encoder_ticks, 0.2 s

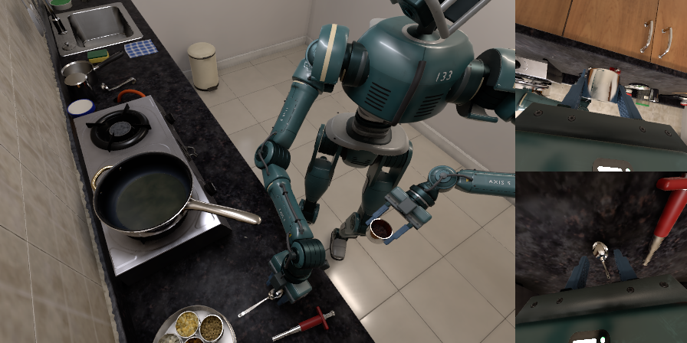R joints 49 17 -44 67 24 -93 74, 595 -212 33, 21 -22 -95, 71 70 0, 46. L joints 85 40 -121 133 2 -51 91, 395 24 128, 60 -56 -57, 67 74 -1, 55. Torso joints 479. Camera 790 -229 819, -58 -14 -80, -25 97 2
2602,2240,1549,2812,2324,990,2890,46,3019,2504,676,3564,2067,1466,3080,55,479

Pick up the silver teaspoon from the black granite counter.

2601,2233,1549,2796,2318,999,2898,46,3019,2505,676,3564,2067,1467,3080,45,479
